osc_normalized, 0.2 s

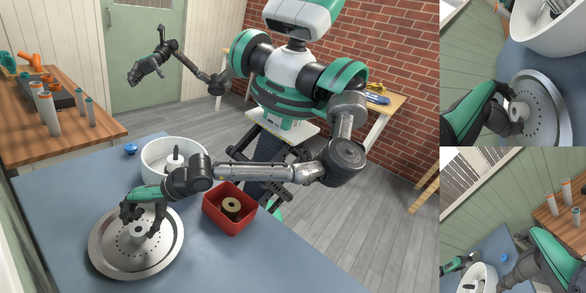R 450 -337 216, 34 86 -38, 87 -45 -23, 96, tips 15 -12 123, 21 106 124, 4 106 125, -13 107 122, -28 104 102. L 687 142 38, 39 16 -91, -38 92 0, 53, tips 15 -13 124, 24 -82 126, 6 -80 126, -10 -40 66, -21 -39 60. Camera 821 488 533, -59 -59 -55, -77 62 16

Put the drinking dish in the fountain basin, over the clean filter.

[0.000, 0.000, 0.000, 0.000, 0.000, 0.000, -1.00, 0.000, 0.000, 0.000, 0.000, 0.000, 0.000, 0.000, 0.000, 0.000, 0.000, 0.000, 0.000, 0.000, 0.000, 0.000, 0.001, -0.001, -0.040, 0.000, 0.000, 0.000, 0.06, 0.000, -0.015, 0.000, 0.000, 0.022, 0.000, 0.000, 0.020, 0.000, 0.000, 0.000, 0.000, 0.000, 0.000, 0.000]
